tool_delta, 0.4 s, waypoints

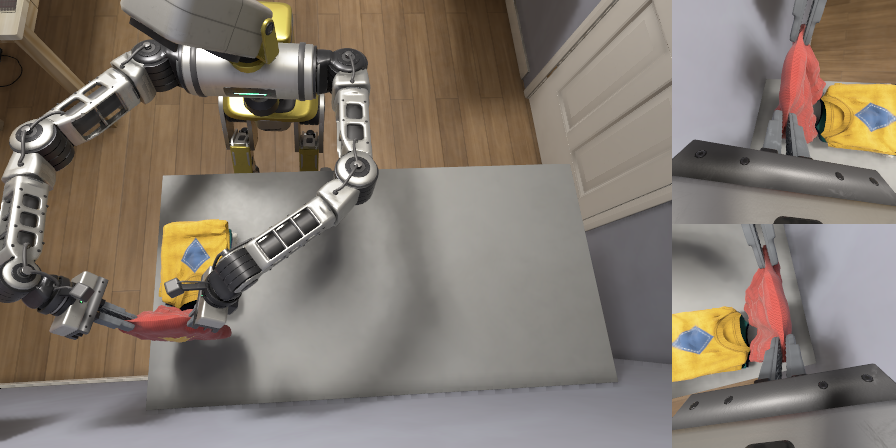R -391 821 11, 59 74 -32, 4 -42 -91, 8. L -257 820 17, -56 74 -37, -5 42 91, 7. Base. Camera 1902, 4 96 26, 100 -4 0

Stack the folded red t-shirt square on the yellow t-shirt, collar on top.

R490475513499500499501 L490525514502499502501 B500500500
